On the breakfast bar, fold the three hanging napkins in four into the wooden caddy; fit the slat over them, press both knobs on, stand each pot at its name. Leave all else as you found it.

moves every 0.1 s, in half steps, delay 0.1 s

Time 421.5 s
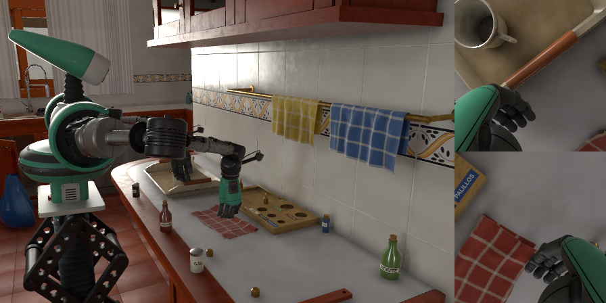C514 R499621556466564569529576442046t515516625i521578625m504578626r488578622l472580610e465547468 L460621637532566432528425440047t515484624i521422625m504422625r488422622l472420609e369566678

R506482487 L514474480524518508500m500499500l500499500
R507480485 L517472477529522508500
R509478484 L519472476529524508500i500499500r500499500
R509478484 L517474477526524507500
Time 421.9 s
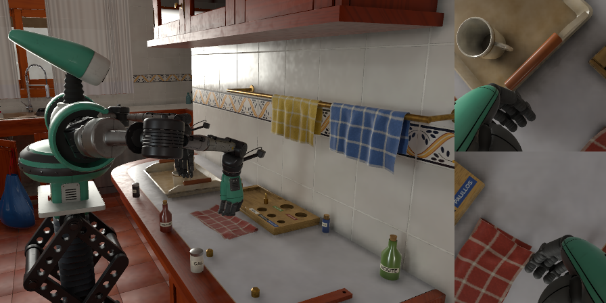C514 R501617554467564569529577442046t515516625i521578625m504578626r488578622l472580610e463546466 L463616634519578441522438425048t514484624i521422625m504422625r488422622l472419609e379563676

R508480486 L515476477524524506500
R506482487 L515480477524524506500
R505482485 L515482477523524504500t501501500m500499500l500499500
R507484485 L517484477520524503500
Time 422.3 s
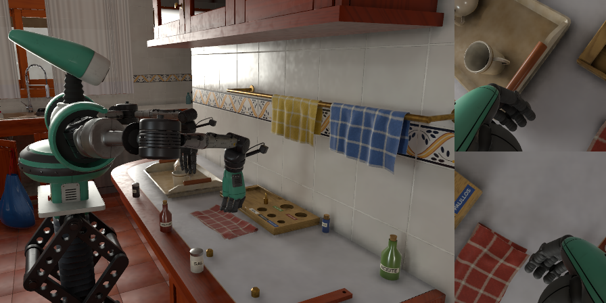C514 R502613551467564569529577442046t515516625i521578625m504578626r488578622l472580610e462546464 L466612630506588454510453412048t515484624i521421625m504422625r488421622l472419609e390560671

R507486485 L515488477518524502500
R506486487e496492495 L514492480517524500500e526482484
R506488487 L514496480515524499500
R506488487 L514498480512526498500
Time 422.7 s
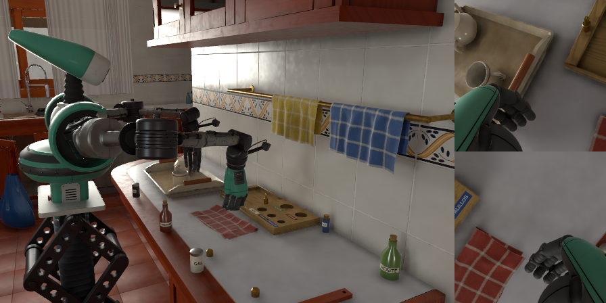C514 R504610547467564569529577442046t515516625i521578625m504578626r488578622l472580610e460546462 L468610626498594465495465406049t515485624i521421625m504421625r488421622l472418609e397557667

R507490485 L514500480511526496500
R508490486 L514500480509528497500
R508490486i500499500m500499500l500499500 L514500480509530497500
R508490486 L512500481509532497500
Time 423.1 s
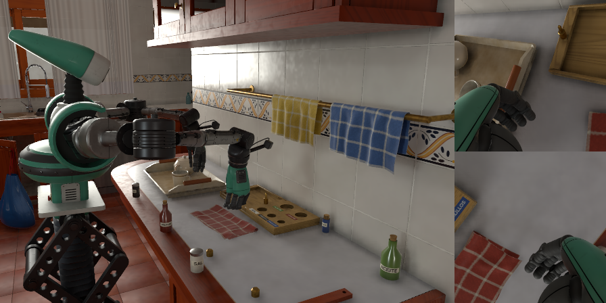C514 R505608545466564569529577442046t515516625i521578625m504578626r488578622l472580610e459545461 L471610622493596473475473407049t515485624i521421625m504421625r488421622l472418609e401555664

R506490487t500501500r500499500 L510500481509532495500
R506492487 L513500482507532495500
R508492488m500499500 L513500482507534495500e505490496
R508492488 L512502481507536495500
